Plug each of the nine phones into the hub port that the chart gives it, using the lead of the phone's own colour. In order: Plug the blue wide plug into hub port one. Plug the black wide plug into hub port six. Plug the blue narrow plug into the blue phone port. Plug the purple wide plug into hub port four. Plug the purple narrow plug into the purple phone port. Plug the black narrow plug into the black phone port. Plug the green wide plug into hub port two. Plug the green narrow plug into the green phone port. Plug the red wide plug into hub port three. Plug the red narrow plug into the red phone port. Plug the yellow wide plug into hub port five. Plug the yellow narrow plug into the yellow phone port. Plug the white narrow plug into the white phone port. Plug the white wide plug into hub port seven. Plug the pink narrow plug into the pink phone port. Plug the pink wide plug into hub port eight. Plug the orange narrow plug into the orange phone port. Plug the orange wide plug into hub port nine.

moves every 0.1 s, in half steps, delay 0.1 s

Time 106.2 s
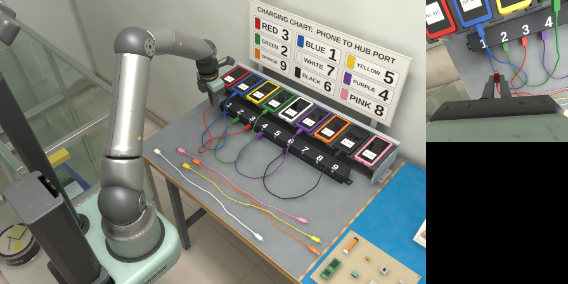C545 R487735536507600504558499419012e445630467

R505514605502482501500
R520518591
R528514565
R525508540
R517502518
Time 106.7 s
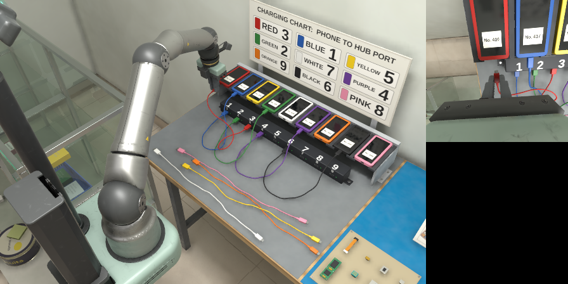C545 R488739562506600505570500429012e450651481

hold
hold
hold
R502500501
R503500502
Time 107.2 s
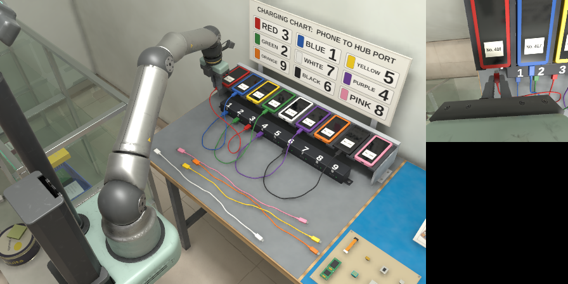C545 R491740565506600506570500428012e452654482

R505500504
R506502505
R508502506
R508500509
R510498510
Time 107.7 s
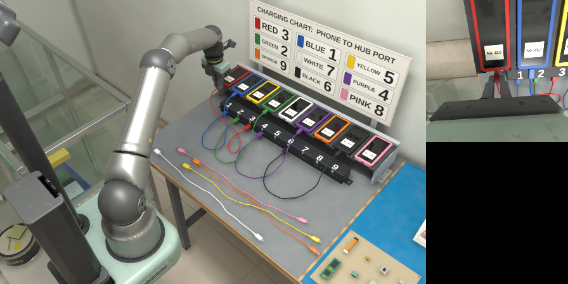C545 R492740566506600505570500428012e453656483

R513500510
R514500511
R514500511
R516500515
R502502501500500500500
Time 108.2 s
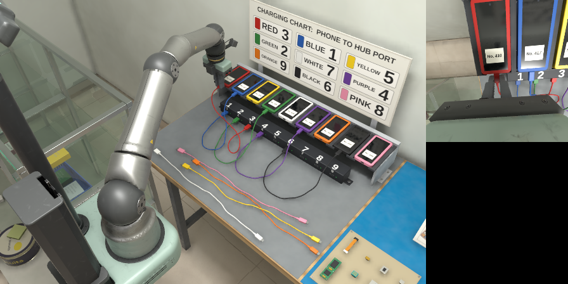C545 R493740567504600504570500428012e455660484

R502502501502500497500
hold
hold
hold
R504500501501500498500
hold
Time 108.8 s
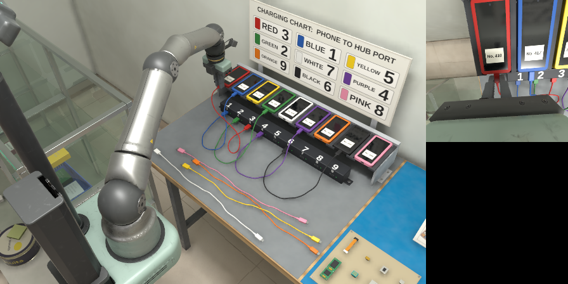C545 R493740567505600504570500428012e454659484

R503500500502500497500
R500500497
hold
hold
R498500499500502500513
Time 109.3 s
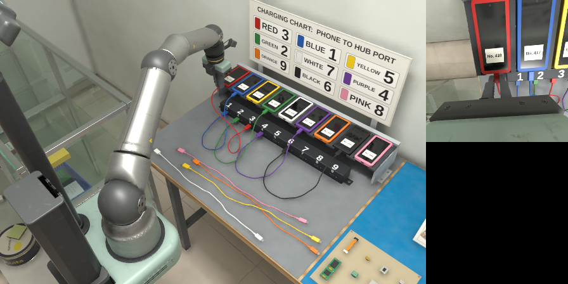C545 R493740567506600506570499429012e453657484

hold
R498498499500500500500
hold
hold
R493486490500496500500
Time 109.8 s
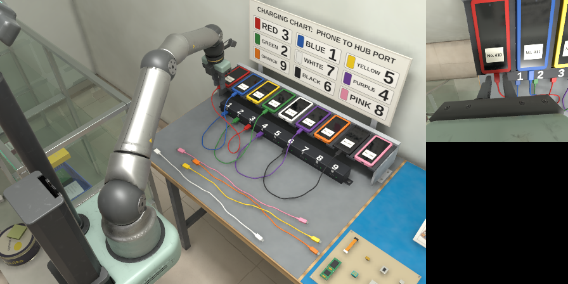C545 R493740566506600506570500428025e453657484

R484470475500490500500
R477468462500474500500
R474482452500454500500
R470494444500444500500
R468498437499444502500
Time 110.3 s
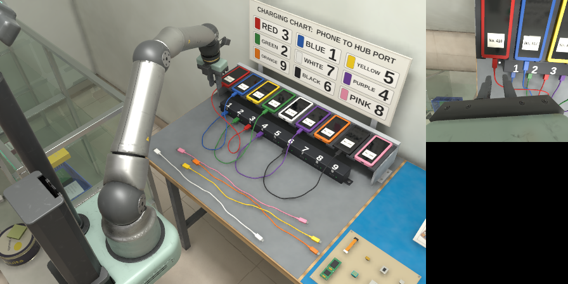C545 R489735560506600507580500439025e451644477

R468502430499444502500
R464504422500442500500
R462508412500442500500
R459512405499444502500
R459514400499444502500
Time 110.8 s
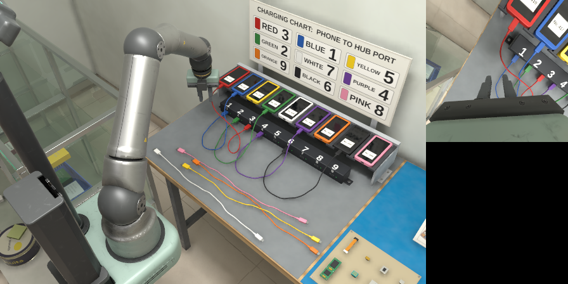C545 R478735538501600509600500496025e451627462

R454516396500442500500
R455520395500442500500
R458524394499442502500
R458528394497442500500
R460532398497444500500
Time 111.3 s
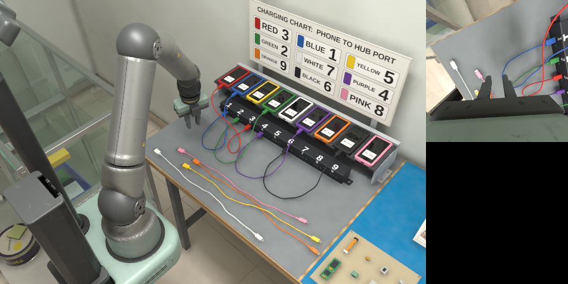C545 R468740512496600509590499544025e453616445

R464538409499454502500
R470544421500466500500
R477544444500482500500
R488538470499494502500
R497524488
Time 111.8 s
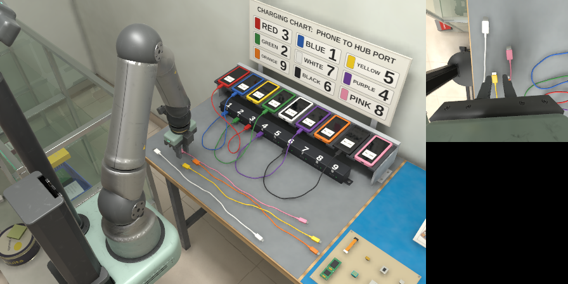C545 R458751486493600506563500578025e455613440

hold
hold
hold
R508518496
R516532492500498497500
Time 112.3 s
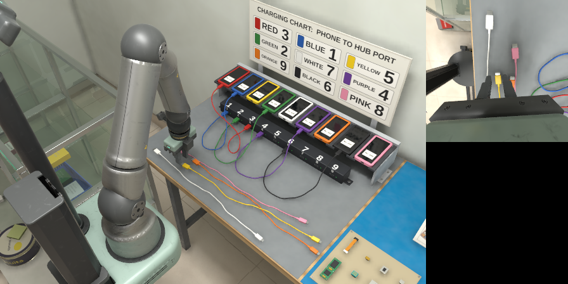C545 R457754485493600505563500578025e456615442

R516536492
R506530495
R504518498
R501506498
hold
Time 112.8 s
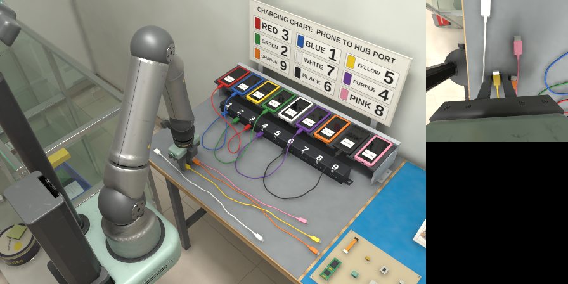C545 R460762483494600505562500579025e459619448

R500500500
R500500500500500500476
hold
hold
hold
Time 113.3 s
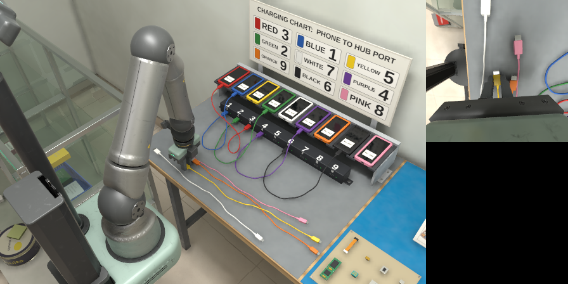C545 R460762483494600505562500579015e460619448

R502496501
R512476501500502500500
R526456502500506500500
R550452503500526500500
R569460505500546500500e500484470
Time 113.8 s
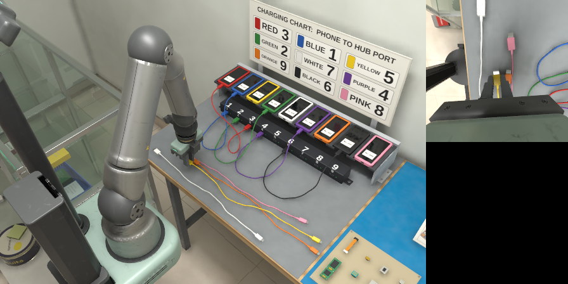C545 R464756484494600506566500576015e459616443

R577472509500554500500e502494484
R577482509500558500500e505502496
R578490510500558500500e511506506
R581494512500558500500
R586498516500558500500
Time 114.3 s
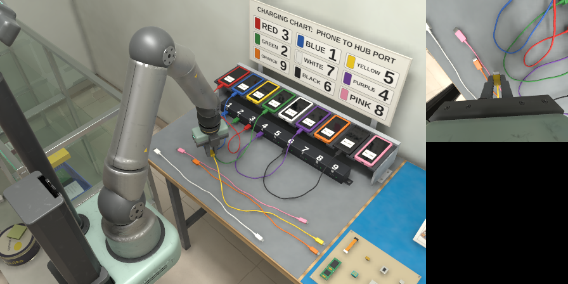C545 R486750486497600508595500532015e461615439

R586502516500556500500
R586506516501556498500
R585508518501558498500
R581510519500558500500
R577512519498558499500
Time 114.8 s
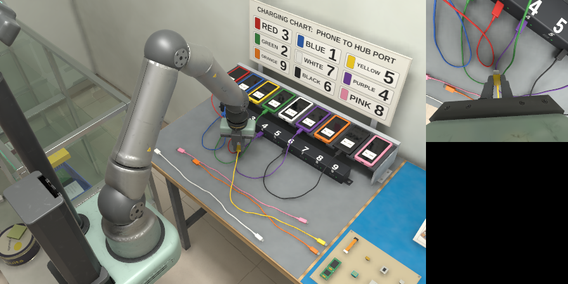C545 R510751491502600508597500476015e467621445

R571516519498556499500
R567518521500556500500
R564522524501548498500
R563524526501538498500
R553522526500522500500
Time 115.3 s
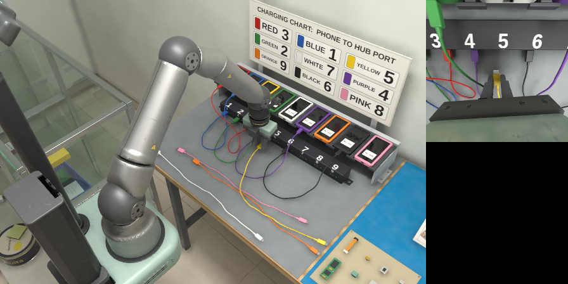C545 R529756497505600506574500432015e473632456

R539516522
R517508513
R505502504
hold
hold
hold
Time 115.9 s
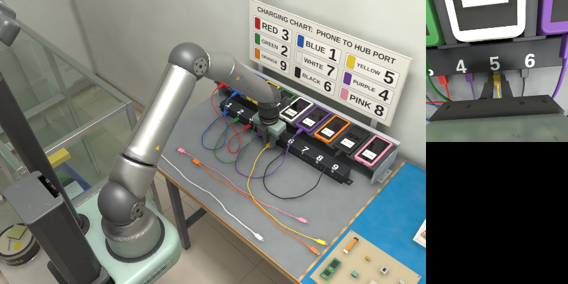C545 R535759501506600506569500428015e477639460

R502498501
R505498504
R506500505
R507500508
R507500508
R510500510
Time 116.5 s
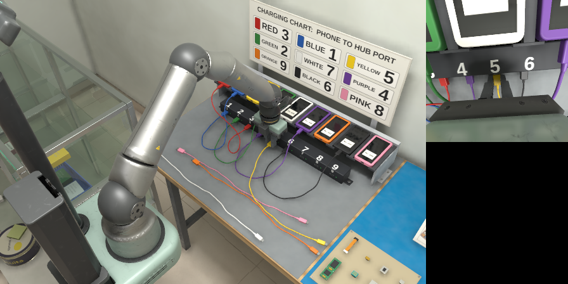C545 R536758502505600505569500428015e478640461

R511500511
R513500513
R516500515
R519500517
R520500520
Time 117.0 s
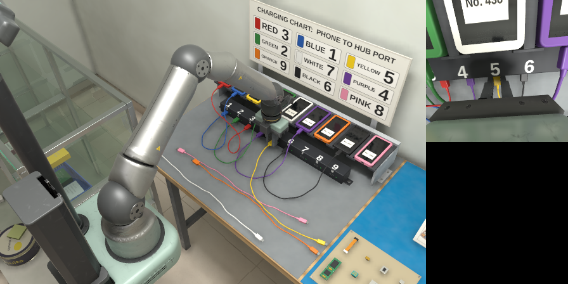C545 R537758503504600504569500428015e479641461

R520500520
R502502501500500500500
hold
hold
hold
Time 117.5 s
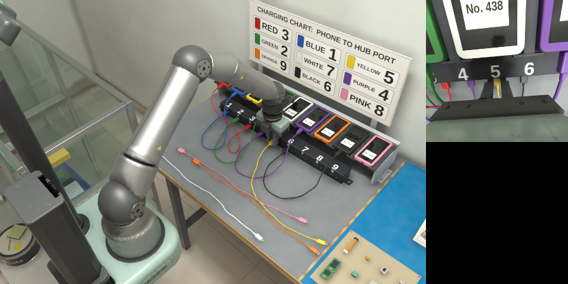C545 R538758503503600504569500428015e479642462

hold
hold
R500502500
R498502499
R497502498
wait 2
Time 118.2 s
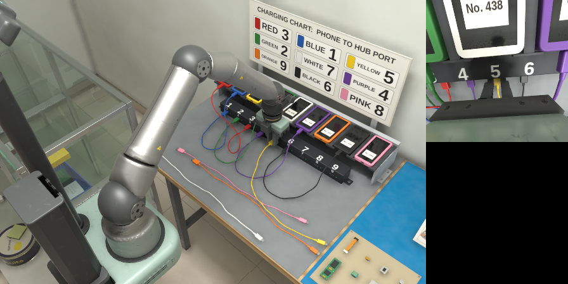C545 R538758503504600504569500428015e479642461

R500500500500500500500
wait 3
R500500500500500500510
R500500500500500500505
hold
hold
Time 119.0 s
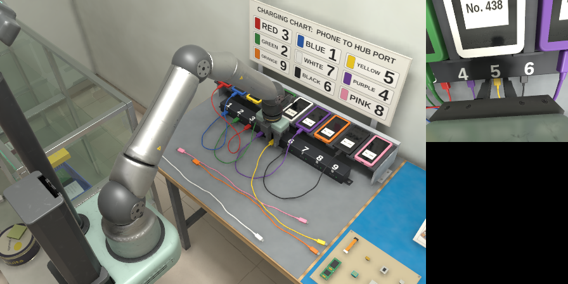C545 R538758503504600504569500428025e479641461

R498492496
R495470484499502502500
R495452464499512502500
R500450437500534500500
R509458416501550498500
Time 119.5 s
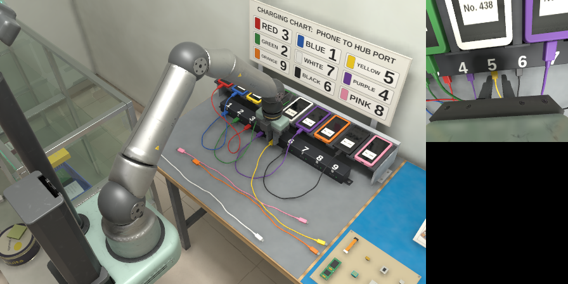C545 R537753499504600504566500425020e477637458

R517466399501556498500
R523474389500556500500
R526482384498550499500
R532488380498546499500
R533492382500544500500
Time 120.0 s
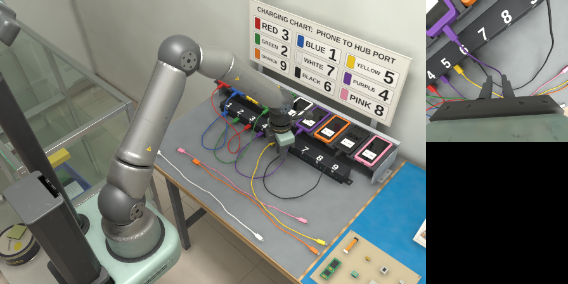C545 R542744471507600502523500403020e474626448

R534496380500542500500
R533500382498538499500
R535504383498538499500
R536508381498538499500e534512476
R538512382500538500500e541516476
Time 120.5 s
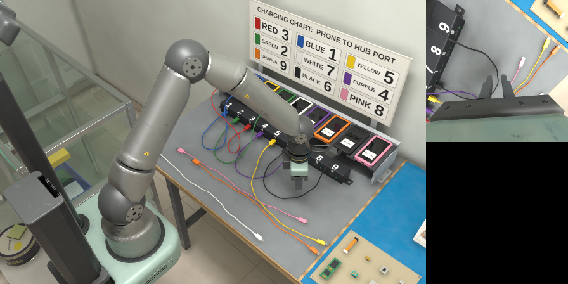C545 R551743442507600499487500401020e480624438

R539518384500538500500
R537524390498536499500
R532530403498528499500
R524534423498516499500
R517536452500506500500
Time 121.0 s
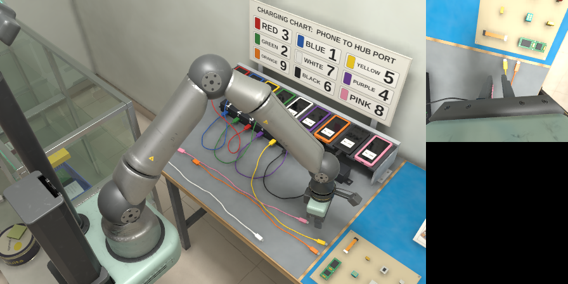C545 R562749408507600496451500413020e493630430

R507530478500502500500
R503514492
hold
R500500500
hold
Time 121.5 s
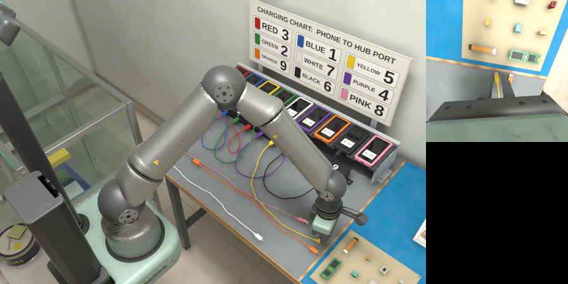C545 R564755401507600496449500414020e498635427

R498506503
R491518508498496499500
R487530510500492497500
R488532509
R495526504500498500500
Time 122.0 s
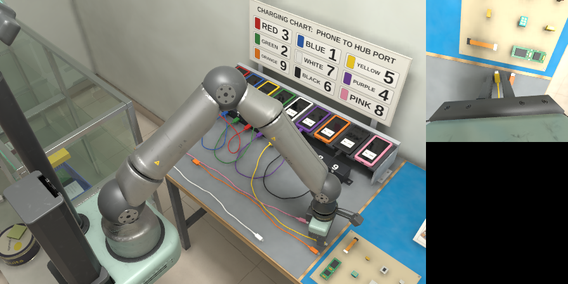C545 R562759403508600496452500413020e499635427

R498514503
hold
hold
hold
R500500500500500500480
hold
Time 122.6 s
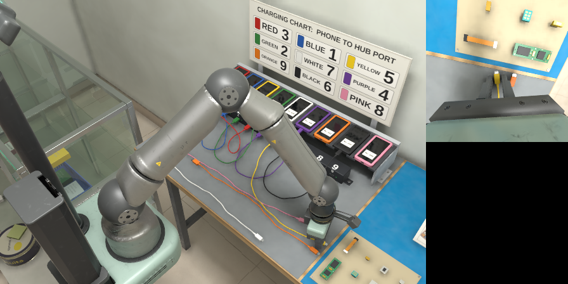C545 R562762403508600496452500412020e500637427

hold
hold
R496492505
R491472518
R480454543500496500500
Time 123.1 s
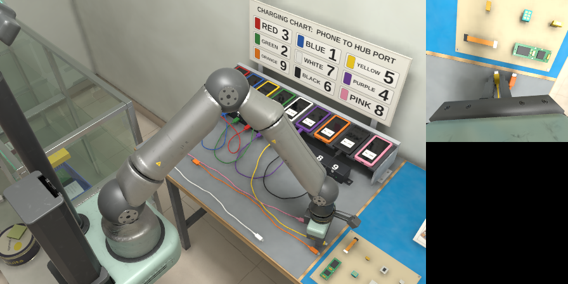C545 R562761403508600496452500412012e500636427

R467448573500488500500
R457450595500480500500
R451458606500472500500
R450466611500468500500
R452474612499466502500
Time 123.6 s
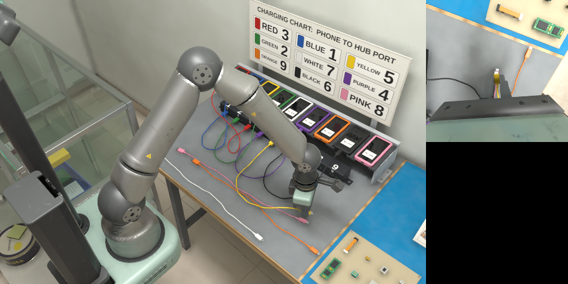C545 R552749424509600497466500406012e484625435

R452476615500466503500
R455480614502468501500e448490531
R455482614500468500500e452494533
R455484617500468500500
R456486615502470501500
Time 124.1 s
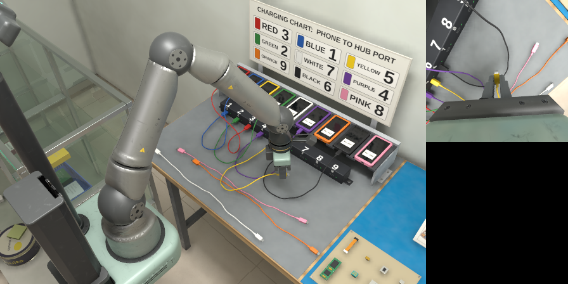C545 R538742456509600499497500400012e469621444

R458488617502470501500
R458492619500468500500
R458492619500466500500
R461494619501466498500
R464496619501464498500
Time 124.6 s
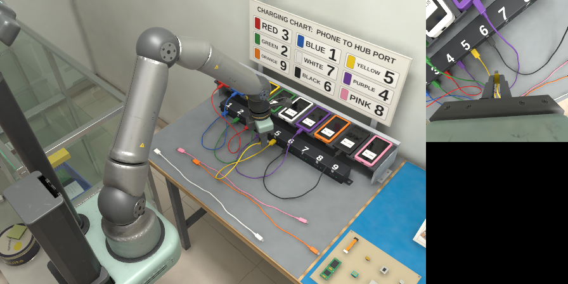C545 R526739488508600502527500404012e461623452

R466498620502460501500
R469502622502456501500
R474504619500458500500
R483506608500466500500e503550548
R493508591502476501500
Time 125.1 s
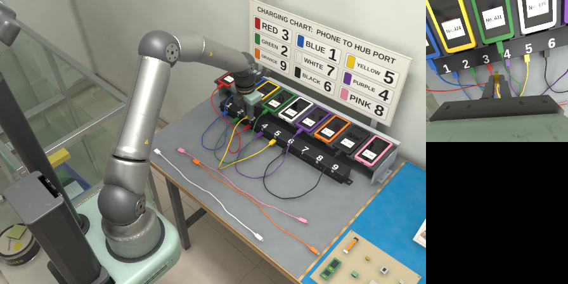C545 R517739521507600505561500421012e460632463

R506508565
R512506540501498498500
R507504518
hold
hold
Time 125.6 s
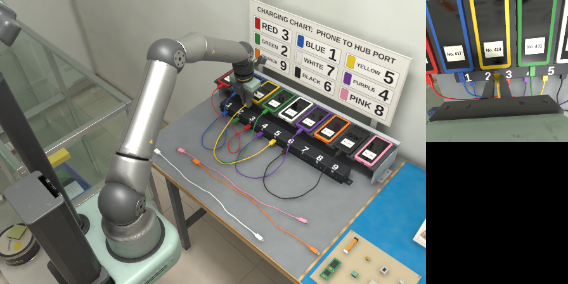C545 R517741537506600506569500428012e462642471

hold
hold
R503500502
R506500505
R508500506
R508498506
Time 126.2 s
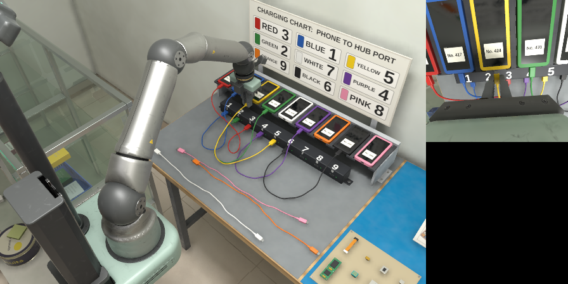C545 R518741538507600506569500428012e462642471

R508500509
R508500509
R513500510
R514500511
R514500511
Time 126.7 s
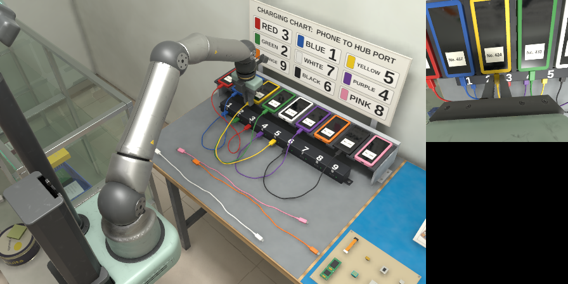C545 R520740539506600506569500428012e464645472

R516500515
R502502501500500500500
R502502501502500497500
hold
hold
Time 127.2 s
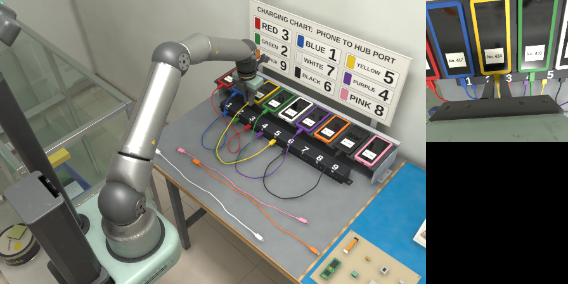C545 R520740539506600505570500428012e464645473

hold
hold
R501500498503500500500
R500500497
R498500496
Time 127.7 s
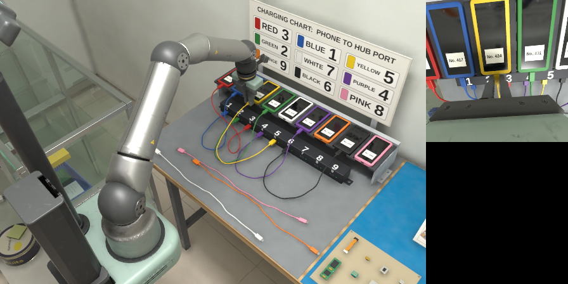C545 R520741539506600506570500428012e464644472

hold
hold
hold
R498500499500500500510
R498500499500500500509
hold
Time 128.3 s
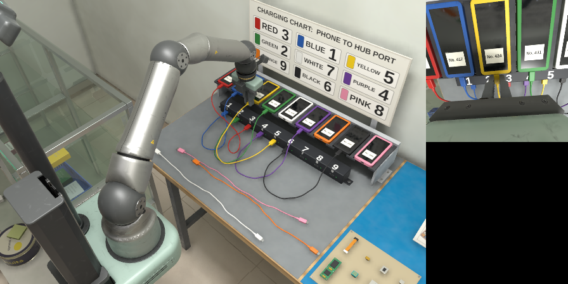C545 R520741539506600507570500428020e464643472

hold
R497490490500502500500
R492472474500506500500
R488466453500520500500
R490478431498540499500
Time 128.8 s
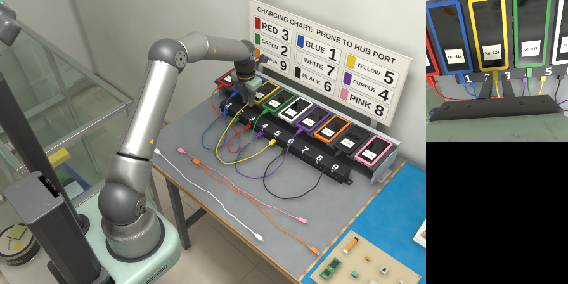C545 R519738536506600507568500427021e462640470

R493492411498552499500
R494498397499556502500
R496500388499556502500
R498502382500552500500
R498506378500548500500
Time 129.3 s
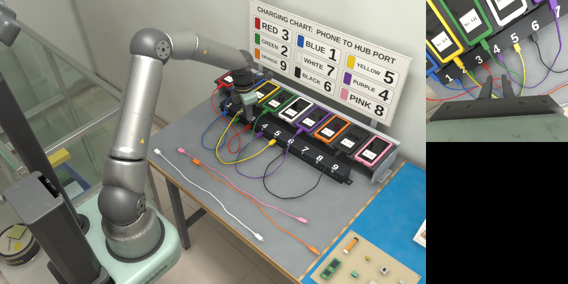C545 R517735511509600503528500404021e455627460

R500508376499546502500
R501510377499542502500
R501510377497538500500
R501510377497538500500
R502512380500538500500
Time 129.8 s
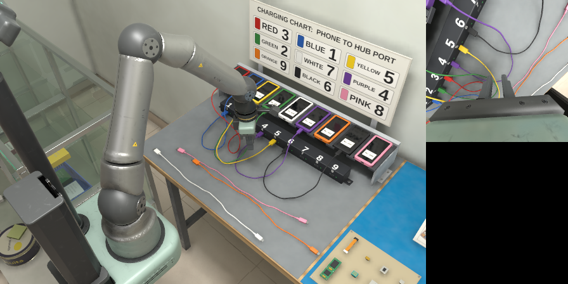C545 R517737477509600499486500401021e452617448

R503514378500538500500e508486470
R504516380499536502500
R504518380499536502500
R504518380498538499500
R504522380498538499500
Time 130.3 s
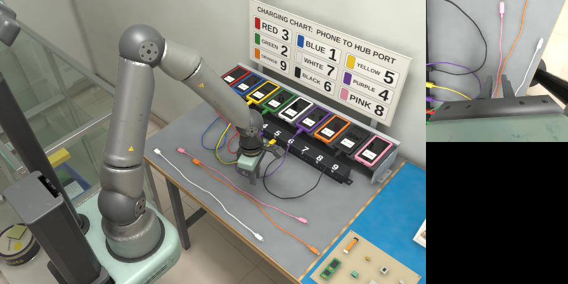C545 R518741443507600496451500413021e456613439

R505526382499536502500
R506530388499530502500
R503534404500522500500
R502536428498512499500
R503534454498504499500
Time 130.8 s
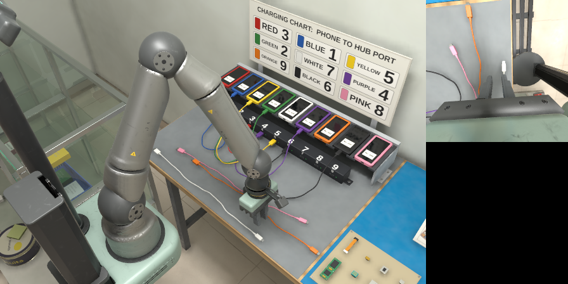C545 R519748415505600494428500430021e469615431

R501526478
hold
hold
hold
hold
